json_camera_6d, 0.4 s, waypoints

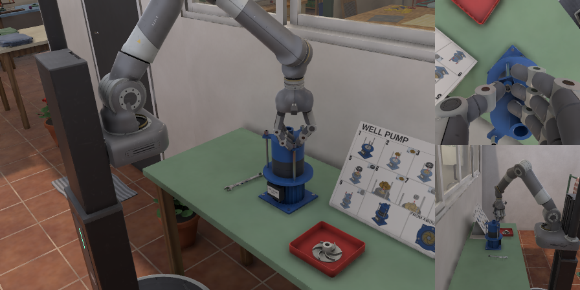R 241 -17 1377, 8 89 45, -97 -2 22, 8, tips 0 -16 175, 30 13 177, 0 15 178, -30 12 177. Camera 891, -8 -89 -45
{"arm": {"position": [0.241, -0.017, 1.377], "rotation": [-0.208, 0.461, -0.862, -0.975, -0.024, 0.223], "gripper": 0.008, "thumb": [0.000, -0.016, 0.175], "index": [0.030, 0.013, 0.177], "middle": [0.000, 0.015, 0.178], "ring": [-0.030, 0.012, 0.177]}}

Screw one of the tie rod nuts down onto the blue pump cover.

{"arm": {"position": [0.240, -0.016, 1.378], "rotation": [-0.293, 0.457, -0.840, -0.953, -0.064, 0.297], "gripper": 0.008, "thumb": [0.000, -0.017, 0.175], "index": [0.030, 0.013, 0.177], "middle": [0.000, 0.016, 0.178], "ring": [-0.030, 0.012, 0.177]}}
